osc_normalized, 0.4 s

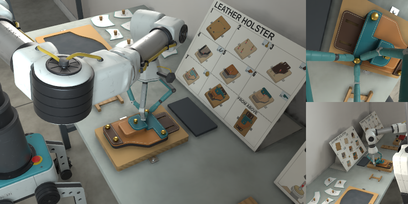R 424 -389 19, -8 -11 -99, -99 14 7, 19, tips 0 -14 166, 14 8 167, -15 9 168. Base. Camera 92 -1044 704, 36 67 -64, 88 -47 0

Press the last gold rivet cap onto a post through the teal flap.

[0.002, 0.005, -0.025, 0.035, -0.025, 0.001, 0.79, 0.000, -0.007, 0.001, 0.000, 0.000, 0.000, 0.008, -0.007, -0.008, 0.000, 0.000, 0.000]
